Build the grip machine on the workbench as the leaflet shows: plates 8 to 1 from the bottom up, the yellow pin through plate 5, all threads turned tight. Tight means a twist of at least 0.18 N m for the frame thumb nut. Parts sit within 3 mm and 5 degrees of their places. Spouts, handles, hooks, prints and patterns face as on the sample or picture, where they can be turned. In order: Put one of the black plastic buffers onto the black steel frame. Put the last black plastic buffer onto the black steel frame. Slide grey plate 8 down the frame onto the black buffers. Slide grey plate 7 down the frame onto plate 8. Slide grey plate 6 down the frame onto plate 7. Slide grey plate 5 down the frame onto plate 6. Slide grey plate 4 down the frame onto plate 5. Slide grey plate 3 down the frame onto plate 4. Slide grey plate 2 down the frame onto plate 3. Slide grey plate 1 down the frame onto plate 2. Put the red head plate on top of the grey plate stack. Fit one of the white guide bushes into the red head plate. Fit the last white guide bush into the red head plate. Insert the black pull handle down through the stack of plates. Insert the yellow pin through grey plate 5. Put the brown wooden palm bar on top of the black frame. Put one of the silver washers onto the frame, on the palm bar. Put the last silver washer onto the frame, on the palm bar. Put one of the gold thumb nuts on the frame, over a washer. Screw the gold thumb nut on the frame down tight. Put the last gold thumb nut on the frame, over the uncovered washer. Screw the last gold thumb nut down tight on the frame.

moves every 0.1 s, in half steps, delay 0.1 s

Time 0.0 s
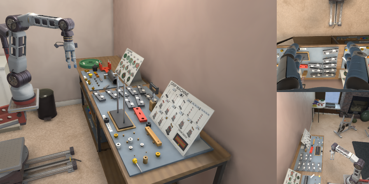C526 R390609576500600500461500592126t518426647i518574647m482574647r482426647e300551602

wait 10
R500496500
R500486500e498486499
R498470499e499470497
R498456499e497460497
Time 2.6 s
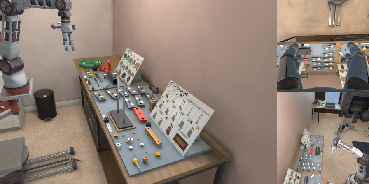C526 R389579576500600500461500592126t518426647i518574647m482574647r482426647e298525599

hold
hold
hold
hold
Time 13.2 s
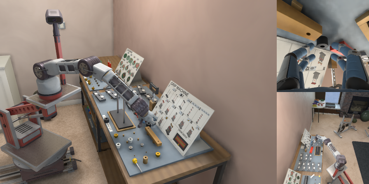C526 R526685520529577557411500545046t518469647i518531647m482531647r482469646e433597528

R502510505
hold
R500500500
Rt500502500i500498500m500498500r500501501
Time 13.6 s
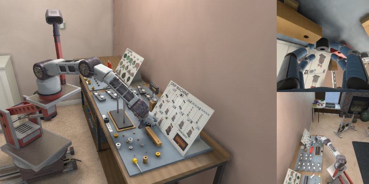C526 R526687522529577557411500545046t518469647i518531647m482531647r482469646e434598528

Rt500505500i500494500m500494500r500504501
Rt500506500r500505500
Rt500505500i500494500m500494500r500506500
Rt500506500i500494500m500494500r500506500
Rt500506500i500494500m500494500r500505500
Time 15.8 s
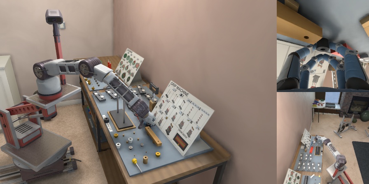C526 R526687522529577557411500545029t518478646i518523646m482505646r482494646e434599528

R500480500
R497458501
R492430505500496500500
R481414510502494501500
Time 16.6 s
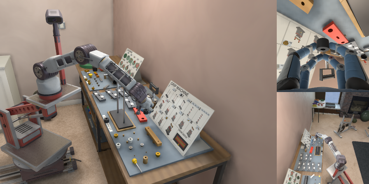C526 R520661525526577559409500540029t518478646i518523646m482505646r482494646e429580531

R464396521500490500500
R465398519499490502500
R467398519499490502500i500482494m500485493r500515493
R467398519502490501500
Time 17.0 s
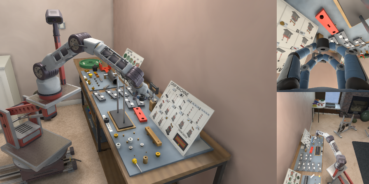C526 R513642529523577560406501535028t518478646i518523646m482505646r482494646e421565536

R467396519502490501500
R465398519500490500500m500485492
R464398522500488500500
R459402523502488501500
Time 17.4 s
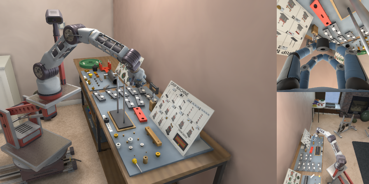C526 R505618534518577561404501527027t518479646i518522646m482505646r482494646e414554540

R448414529502490501500t500513496i500482494m500484492r500516492
R434428539500490500500t500514495i500482493m500483491r500517491
R420448547500488500500
R412464550502488501500t500513495i500481493
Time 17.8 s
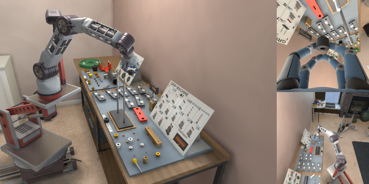C526 R493601541513577562402501520025t518480646i518521646m482505646r482494646e405543546

R410476551502490501500t500515494i500479492m500481489r500519489
R415486549502492501500t500516494i500477491m500479488r500522488
R440508535502494501500t500517493i500476490m500478487
R468526518500496500500
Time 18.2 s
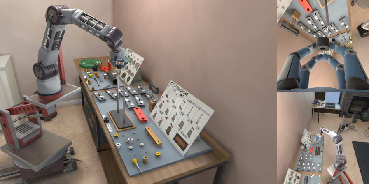C526 R475597551509576564401501514025t518480646i518521646m482505646r482494645e390531555

R489524506
R497508503
hold
hold
R500508504497498501500
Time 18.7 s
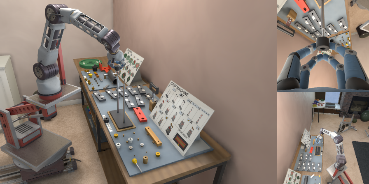C526 R472601553509576564401501513025t518480646i518521646m482505645r482494645e387529556

R500518511497498503500
R500528511
R499536504
R500542500
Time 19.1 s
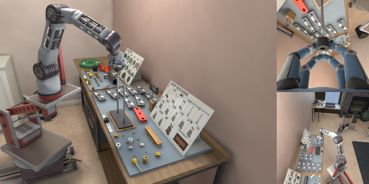C526 R472604554507577563401500512025t518480646i518521646m482505645r482494645e388529557

R500544500498500499500
R500544500
R500544500
R500552500
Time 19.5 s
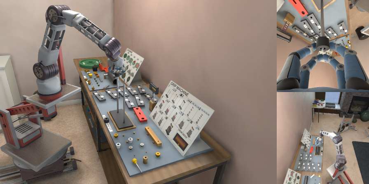C526 R472613554507578563401500512025t518480646i518521646m482505645r482494645e390531556

R500562500
R500574500
R500582500
R500588500
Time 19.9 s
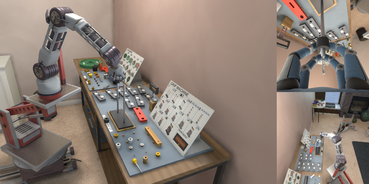C526 R472626554507578563401500511025t518480646i518521646m482505645r482494645e394533554

R500588500
R498588499
R498588499
R501588498
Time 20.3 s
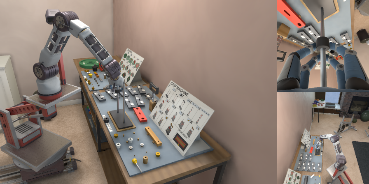C526 R472644554507577563401500511025t518480646i518521646m482505645r482494645e401539550

R500588500
R500588500
R500586500
R500584500
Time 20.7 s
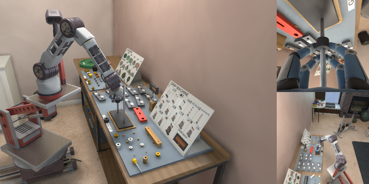C526 R472663554507577563401500511025t518480646i518521646m482505645r482494645e410547545

R500578500
R500560500
R498540499
R500524500
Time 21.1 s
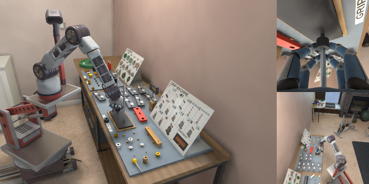C526 R472679554507577563401500511025t518480646i518521646m482505645r482494645e417556542

R501518498
R500510500
R500504500
hold
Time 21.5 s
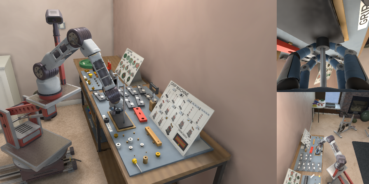C526 R472683554507577563401500512025t518480646i518521646m482505645r482494645e419558541

hold
Rt500508497i500488496m500489494r500511494
Rt500499500i500499500m500499500r500501500
Ri500501500m500501500r500499500
hold
Rt500500499i500501500m500500499r500500499
Rt500499500m500501500r500499500
Rt500495500i500504500m500505500r500495500
Rt500490501i500509500m500512501r500488501
Rt500490500i500510500m500518500r500482500
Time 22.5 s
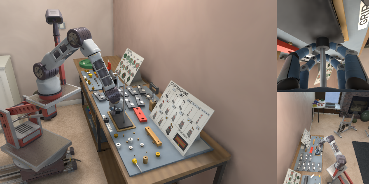C526 R472683554507578563401500512031t518477646i518524646m482508646r482491646e419558541

Rt500494500i500507500m500518500r500483500
Rt500499500i500502500
Rt500502500i500499500
Ri500498500
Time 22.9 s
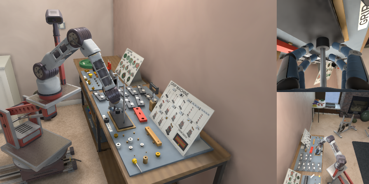C526 R472683554507578563401500512049t518468646i518533646m482526646r482473646e419558541

Rt500503500i500497500
hold
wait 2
R498484493
R498466484
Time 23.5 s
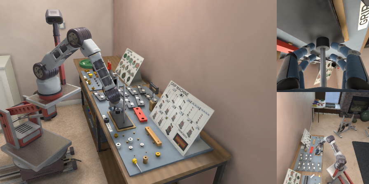C526 R472683554507578563401500512043t518471646i518530646m482529646r482471646e419558541

R497446469
R494436455500502500500t500498500i500502500m500502500r500498500
R486434441500504500500
R474446432500510500500
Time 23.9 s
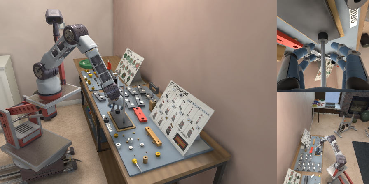C526 R471673548508578563401500512043t518471646i518530646m482529646r482471646e413553540

R458478430500520500500
R440508432500530500500
R434528438502534501500
R435530445502532501500
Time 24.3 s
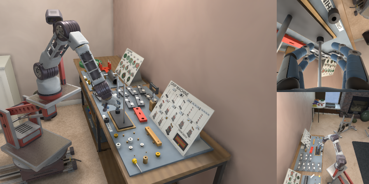C526 R463667534516578561403500526046t518469646i518531646m482530646r482470646e404548534

R450526457502526501500
R465518469500518500500
R483510483500510500500
R493504495
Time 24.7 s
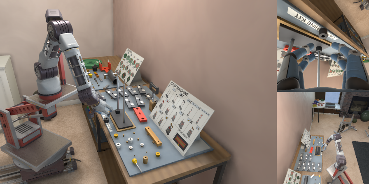C526 R453672525528577558410500544046t518469646i518531646m482530646r482470646e397548527

hold
R500500500
R502502501
R504514506
R508528514
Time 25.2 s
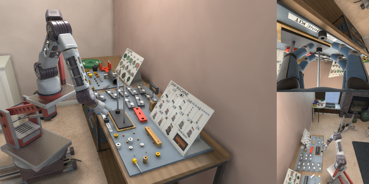C526 R452673524529577557411500545046t518469646i518531646m482530646r482470646e397548526

R509542521
R512546524
R511544521
R508534518
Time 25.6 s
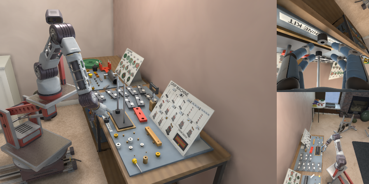C526 R454681528529577557411500545046t518469646i518531646m482530646r482470646e401552525

R506526513
R505520510
R502512505
hold
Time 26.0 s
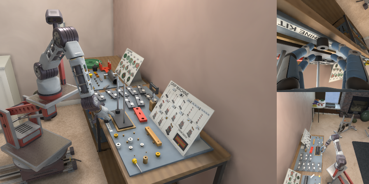C526 R456687531529577557411500545046t518469646i518531646m482530646r482470646e405556525

hold
Rt500501500i500499500m500499500r500501500
R500500500t500504500i500495500m500496500r500504500
hold
Rt500504500i500495500m500496500r500504500
Rt500504500i500495500m500496500r500504500
